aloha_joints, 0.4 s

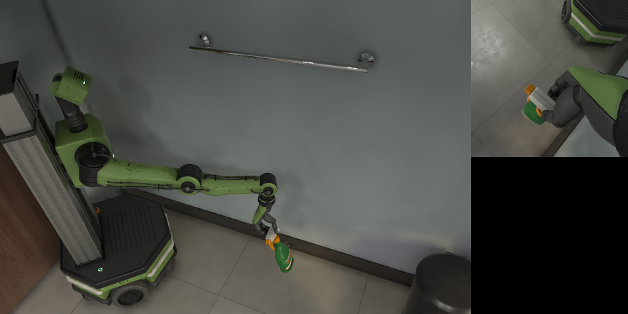R joints 70 20 14 -93 -168, 634 -426 428, 39 -37 -84, -77 38 -52, 20, tips 15 33 123, 20 69 125, 4 67 125, -12 63 121. Torso joints 232. Camera 299 -1367 1684, 18 74 -65, 94 -32 -11
[1.230, 0.346, 0.249, -1.616, -2.928, 0.21, 0.015, 0.033, 0.123, 0.020, 0.069, 0.125, 0.004, 0.067, 0.125, -0.012, 0.063, 0.121, 0.232]

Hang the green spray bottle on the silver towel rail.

[1.233, 0.346, 0.227, -1.587, -2.928, 0.05, 0.018, 0.069, 0.105, 0.020, 0.046, 0.117, 0.005, 0.050, 0.117, -0.012, 0.060, 0.121, 0.258]
